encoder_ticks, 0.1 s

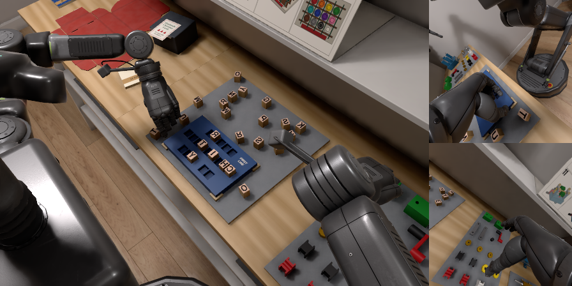R joints 131 59 -111 128 -103 74 -109, 434 -210 1032, 0 0 -100, 100 0 0, 96, tips 15 -12 123, 21 106 124, 4 106 125, -13 107 122, -28 104 102. L joints 78 75 -85 107 122 -75 -84, 346 296 857, -3 -2 -100, 30 95 -3, 14, tips 15 -26 124, 15 -67 125, 7 -43 74, -10 -40 66, -21 -39 60. Torso joints 250. Base. Camera 115 -338 1612, 32 52 -79, 77 -63 -11
3543,2714,784,3504,873,2885,811,96,15,-12,123,21,106,124,4,106,125,-13,107,122,-28,104,102,2934,2903,1086,3261,3433,1195,1097,14,15,-26,124,15,-67,125,7,-43,74,-10,-40,66,-21,-39,60,250,0,0,2048

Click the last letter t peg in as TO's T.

3543,2714,784,3504,872,2885,812,96,15,-12,123,21,106,124,4,106,125,-13,107,122,-28,104,102,2905,3008,1089,3312,3414,1324,1213,14,15,-26,124,15,-67,125,7,-43,74,-10,-40,66,-21,-39,59,250,0,0,2048
